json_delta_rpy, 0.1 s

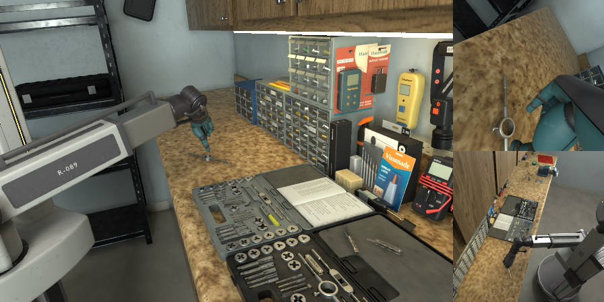R 191 684 58, 19 18 -97, -68 73 0, 26, tips 15 16 122, 15 78 123, 6 36 87, -9 32 78, -19 33 70. Camera 817 -221 470, -47 80 -37, 87 48 -9

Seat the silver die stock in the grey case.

{"arm": {"position": {"x": 0.9, "y": 0.9, "z": -9.0}, "rotation": {"roll": 0.0, "pitch": 0.0, "yaw": 0.3}}}
